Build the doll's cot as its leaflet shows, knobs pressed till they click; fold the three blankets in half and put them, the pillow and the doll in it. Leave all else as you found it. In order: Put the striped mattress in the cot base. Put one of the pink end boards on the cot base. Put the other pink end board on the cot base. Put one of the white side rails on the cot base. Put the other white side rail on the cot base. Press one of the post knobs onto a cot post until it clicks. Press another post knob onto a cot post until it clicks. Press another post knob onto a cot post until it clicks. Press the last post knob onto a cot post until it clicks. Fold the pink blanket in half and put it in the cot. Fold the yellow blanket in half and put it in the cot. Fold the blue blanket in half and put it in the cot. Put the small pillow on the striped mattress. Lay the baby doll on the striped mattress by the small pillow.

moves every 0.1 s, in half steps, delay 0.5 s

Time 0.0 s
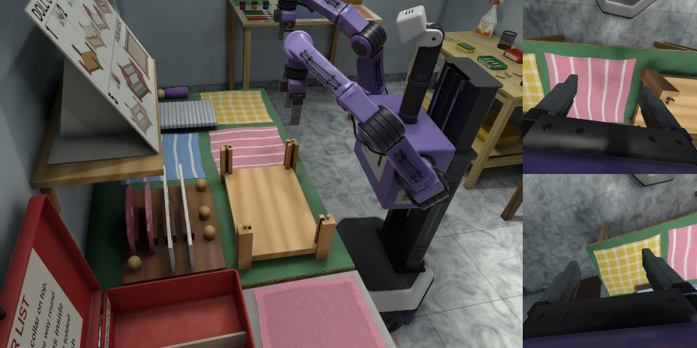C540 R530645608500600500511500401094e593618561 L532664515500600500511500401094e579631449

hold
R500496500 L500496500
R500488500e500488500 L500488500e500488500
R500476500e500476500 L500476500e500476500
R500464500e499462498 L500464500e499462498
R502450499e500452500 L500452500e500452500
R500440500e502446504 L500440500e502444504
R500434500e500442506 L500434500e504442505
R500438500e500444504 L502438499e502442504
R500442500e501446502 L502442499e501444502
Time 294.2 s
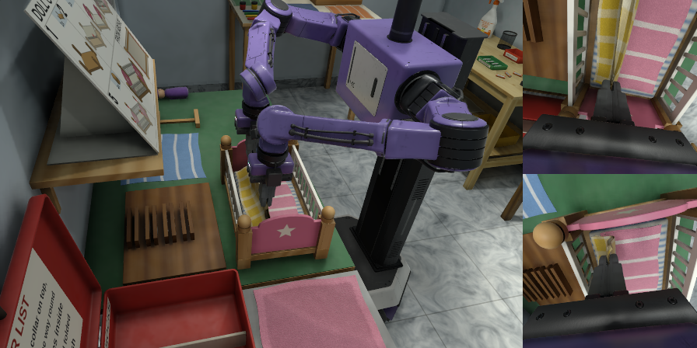C540 R502669466496600499598504519003e515601550 L511669419496600499598505520003e591600389

R512508503499500503500 L510508504499502503500
R512508503 L510510502
R512508503499500503500 L512510502499500503500
R510508502 L512508502
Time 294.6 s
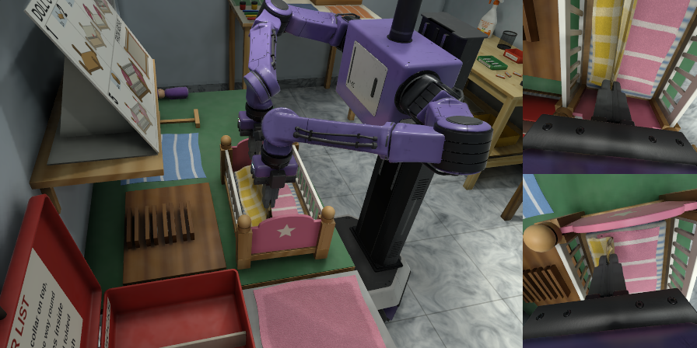C540 R504670467495600498598506519003e515601550 L513670420494600498598506520003e593601388

R510510502502500504500 L512508503499500503500
R510510502 L510508504
R512510502e498508501 L510510502499500503500
R512508502499502503500e497506503 L510510502
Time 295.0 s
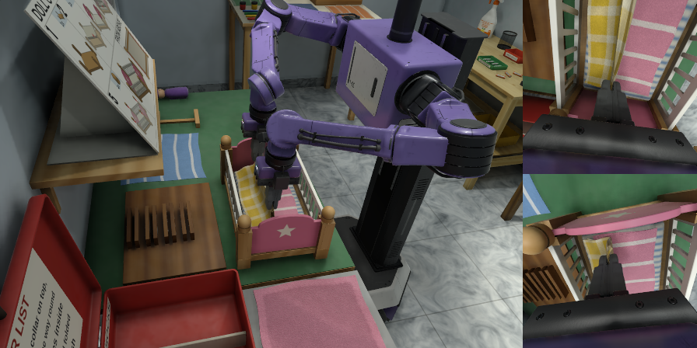C540 R506672467493600498598507519003e515601551 L515672420493600498598508519003e595602388

R510508502 L510510502501500502500
R510510502499500503500 L510510502501500502500
R510510504499500503500 L512510502500500504500
R512510503 L512510502
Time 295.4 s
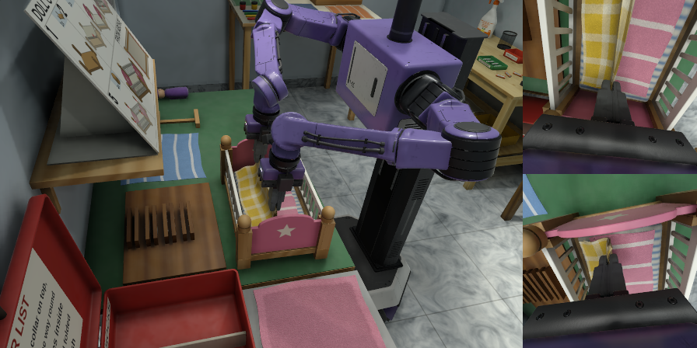C540 R508673467492600499598508520003e515601550 L517673421491600498598509520003e596603387

R510510502499500503500 L512508502
R510510502 L510508502
R510510502499500503500 L510510502499500503500
R510510502 L510510502
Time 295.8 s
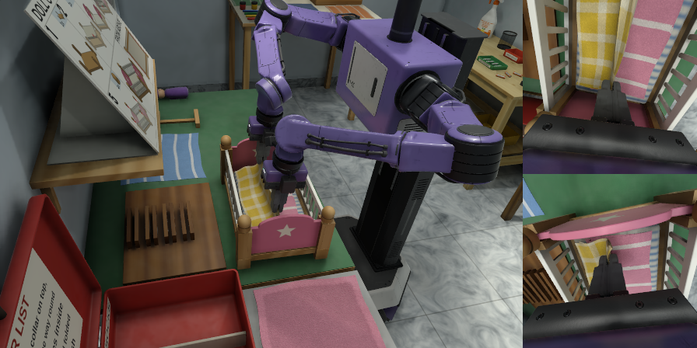C540 R509675468491600498598510519003e514601551 L518675421490600498598510520003e598604386

R512510502499500503500 L510510502499500503500
R512510502 L512508503
R510508502499500503500 L512510503499500503500
R510508502 L510510502
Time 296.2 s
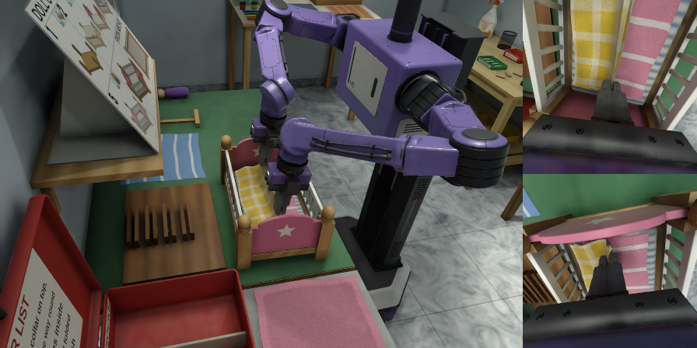C540 R511677468489599497598511519003e514601551 L520677421489599498597511520003e600605386

R510508502500500504500 L510510502499500503500
R510510504 L510510502
R510510502 L510510502499502503500
R510510502 L510508502
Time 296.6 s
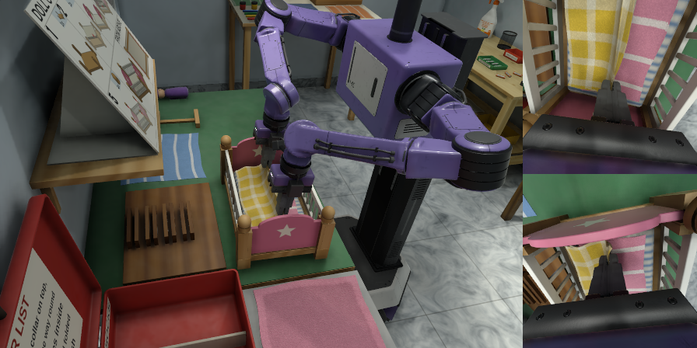C540 R513678468488599497597512519003e515601551 L522678422488599497597513520003e602606385

R512510502499500503500 L510508502500500504500
R512510502 L510508502
R512508502 L512510502
R510508502499502503500 L512510503501500502500
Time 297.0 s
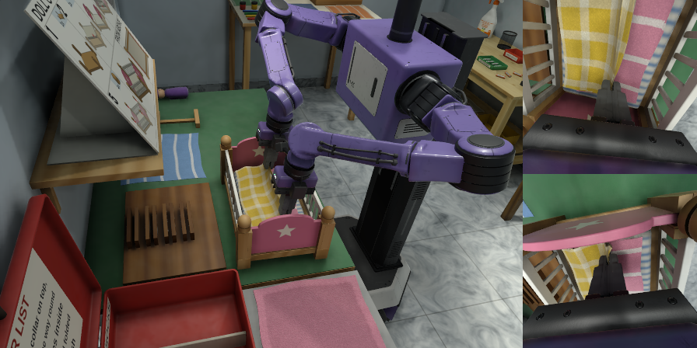C540 R515680469486599497597514519003e515601550 L524680422486599497597514520003e604607385

R510510502 L512510503
R510510504500500504500 L510510502499500503500
R508508503 L507508501
hold
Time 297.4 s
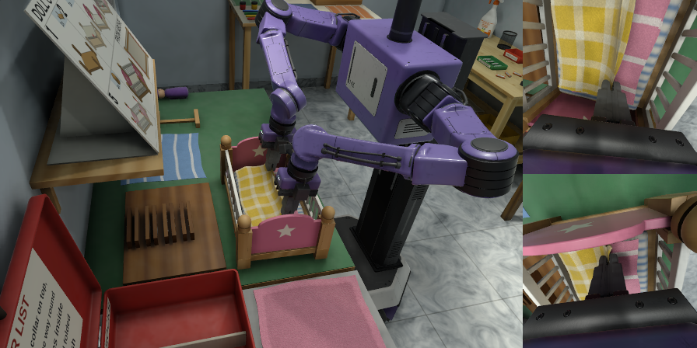C540 R516682469485599496597515519003e515601550 L525681422484599496597516520003e606609384

hold
hold
R500500500500500500523 L500500500500500500523
hold
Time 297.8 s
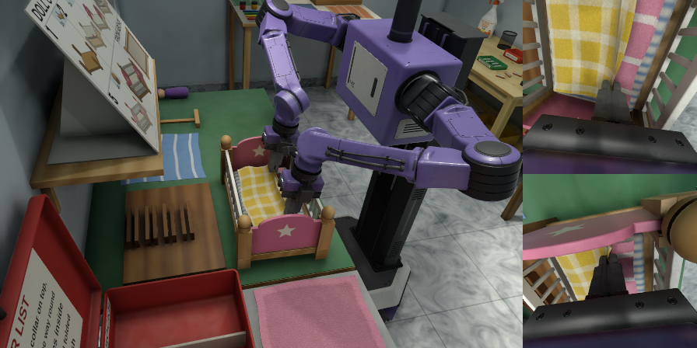C540 R518683469484599496597517519003e515600549 L527683423483599496597517520003e608610384

hold
hold
hold
hold
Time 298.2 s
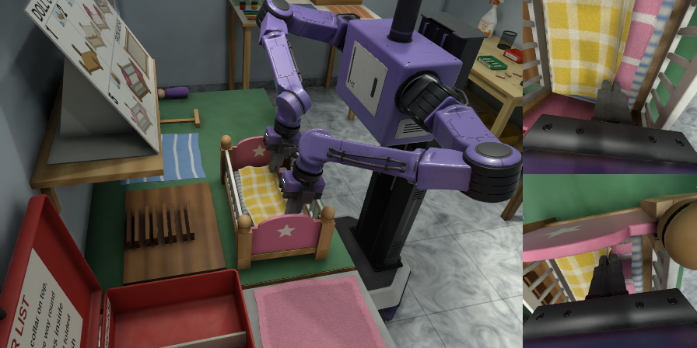C540 R518684469483598496597517519008e515600549 L528684423483598496597517520012e608611384

hold
R503496501 L503496501
R505492502499500498500e499500503 L505492502
R508488503501500497500e498500505 L507486501501500497500
R510484502 L510482502
R512482503501500497500 L512480502
R512480503501500497500 L512480503501502497500
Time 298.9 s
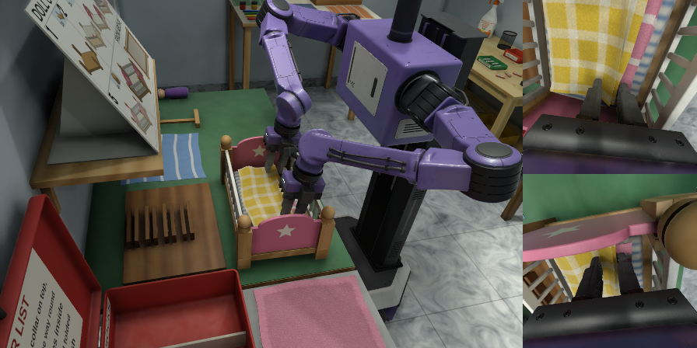C540 R518684469483598496597517519026e515600549 L528684423483598496596517520026e608611384

R512478502500500496500 L512480503500500496500
R510476502502500495503 L510476502502500495503
R504470500501500493500 L505470502501500493500
R498464501501500493504 L500464500501500493504
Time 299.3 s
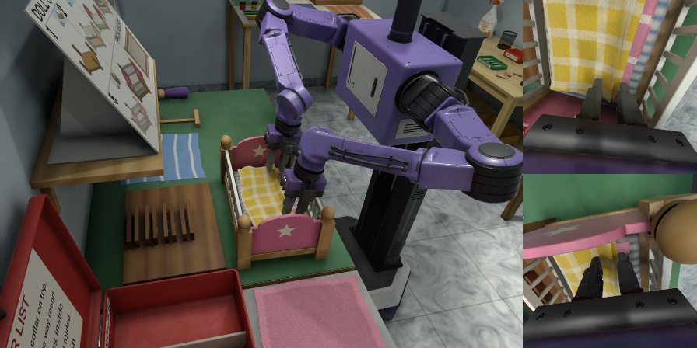C540 R520681470484599497597516519026e515599550 L529681423484599497597516520026e609611384

R493456499502500490500e499494509 L493456499502500490500
R488450498502500488506 L488450498503500488506
R481444497503500488500 L481444497503500488500
R477442497502500490506 L477442497502500488506
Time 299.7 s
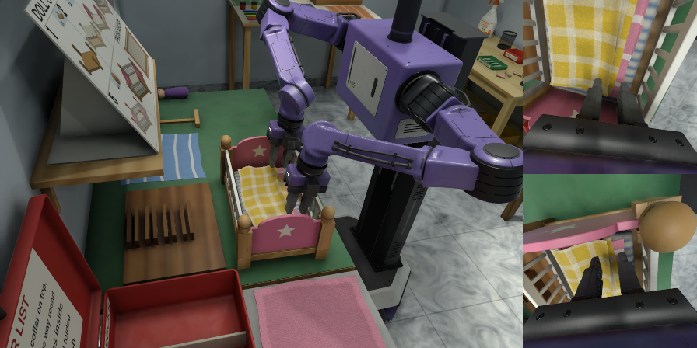C540 R521678470487599497597514519029e516597551 L531678423486599497597514520029e610610384

R472440495502500490500 L472440496501500491500
R469438494501500493507e504488500 L469436494501500493507
R467436494501500493500e504490498 L467436494501500493500
R467438494500500496503 L466438492502500495503
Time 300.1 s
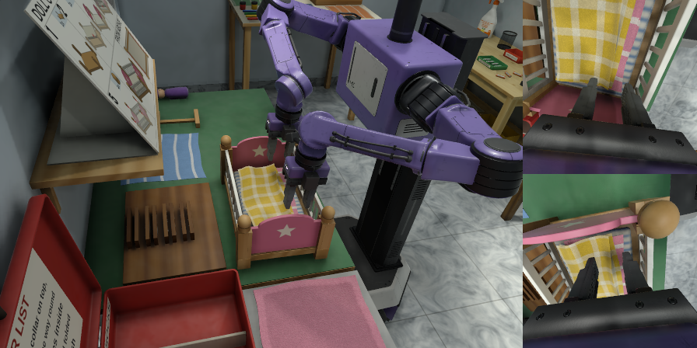C540 R520670470492600498598508519039e516596552 L530670423492600499598508520039e607606385

R472446495500500496500 L472446495500500496500
R479458496501500497500 L479458496
R488474497 L488474498
hold
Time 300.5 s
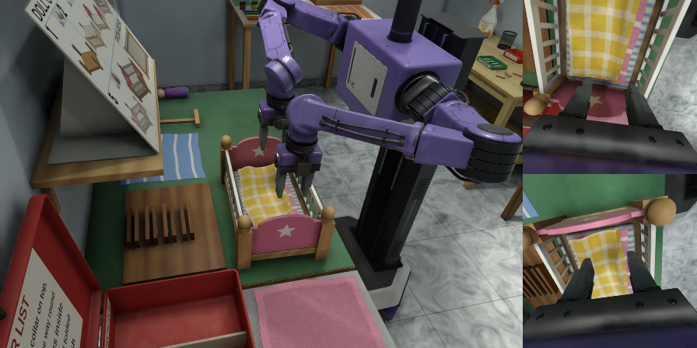C540 R516660469497600499598503520052e516594553 L525660422497600499598503520052e602600387

hold
hold
hold
R497500512 L498500510
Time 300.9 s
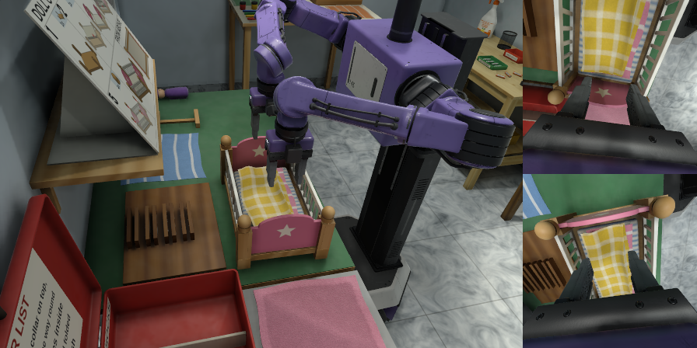C540 R511652468500600500598500520055e518591552 L520652421500600500598500520055e598595389

R493500525 L495500524
R487502542500498500500 L492500543500498500500
R482502555500496500500e484502555 L488500559500496500500
R478502572499494498500e480506571 L486502575502494499500
R474502587499494498500e479508585 L484502589500494500500
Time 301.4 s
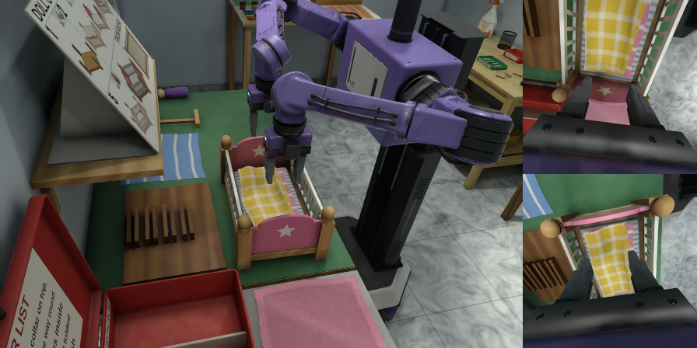C540 R511651468500600500598500519055e518591552 L520651421500600500598500520055e598595389

R471502597500494500500e485504593 L483504598500494500500
R471502601502494499500e489506598 L481502604500494500500
R471502601502492499500e494508594 L481502604502494499500
R470502599502492499500e499510594 L482502601502494499500e434490539
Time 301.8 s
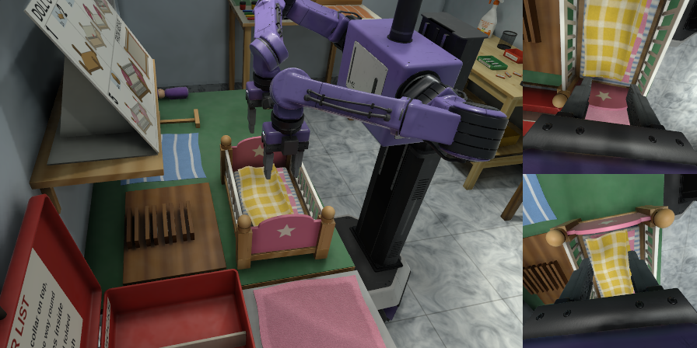C540 R509651475500600500598500521055e515591560 L519651428500600500598500521055e593593391

R470502599500492500500e504512592 L482502601502494499500e433494541
R470502599500494500500e509514592 L483502603501494502500
R470502599500494500500e514516590 L481502604501492502500
R472502599502494499500e516520584 L482502601
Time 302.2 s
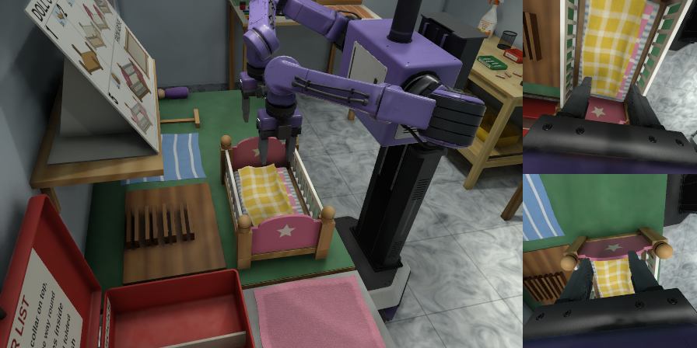C540 R503651493500600499597500525055e513592576 L515651446500600500597500525055e582589397

R475502589502494499500 L484502591502494499500
R478502577502494499500 L485502578502494499500
R484502559 L489502561
R487502542 L493500544
